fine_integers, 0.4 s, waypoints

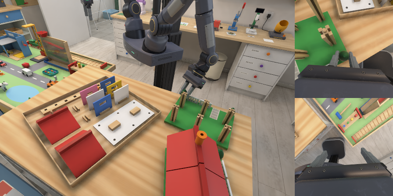R 373 -242 1050, 0 0 -100, 0 -100 0, 110. L 101 537 815, 50 1 -86, 2 -100 0, 30. Base. Camera 619 1011 1345, -40 -65 -65, -87 49 4
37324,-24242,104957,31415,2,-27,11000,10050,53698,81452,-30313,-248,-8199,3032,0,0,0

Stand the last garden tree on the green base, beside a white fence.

37298,-24213,104978,31421,2,-17,11000,10050,53698,80652,-30356,-237,-8035,0,18,-15,-5
